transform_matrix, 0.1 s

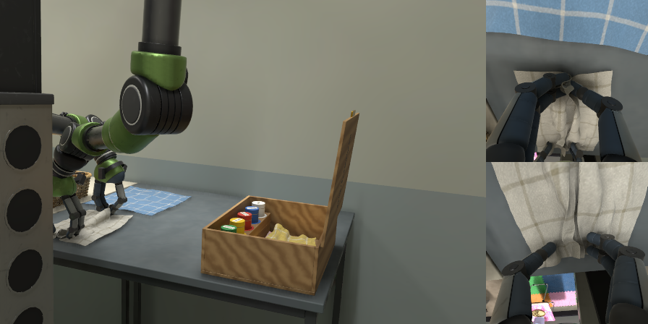R 260 148 819, 0 -2 -100, 2 -100 2, 46, tips 0 -25 146, 12 38 146, -12 38 147. L 450 148 816, -1 1 -100, 2 -100 -1, 0, tips 0 7 141, 12 -5 144, -12 -5 145. Base. Camera -559 -633 1200, 92 35 -18, 36 -93 5
right matrix: 1.000 0.023 0.000 0.260 0.023 -1.000 -0.018 0.148 0.000 0.018 -1.000 0.819; gripper: 0.046; thumb: 0.000 -0.025 0.146; index: 0.012 0.038 0.146; middle: -0.012 0.038 0.147
left matrix: 1.000 0.020 -0.007 0.450 0.020 -1.000 0.011 0.148 -0.006 -0.011 -1.000 0.816; gripper: 0.000; thumb: 0.000 0.007 0.141; index: 0.012 -0.005 0.144; middle: -0.012 -0.005 0.145
base: 0.000 0.000 0.000

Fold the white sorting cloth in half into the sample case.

right matrix: 1.000 0.022 0.001 0.260 0.022 -1.000 -0.016 0.149 0.000 0.016 -1.000 0.815; index: 0.012 0.037 0.147
left matrix: 1.000 0.020 -0.006 0.450 0.020 -1.000 0.011 0.148 -0.006 -0.011 -1.000 0.815; thumb: 0.000 -0.006 0.134; index: 0.012 0.005 0.139; middle: -0.012 0.011 0.137
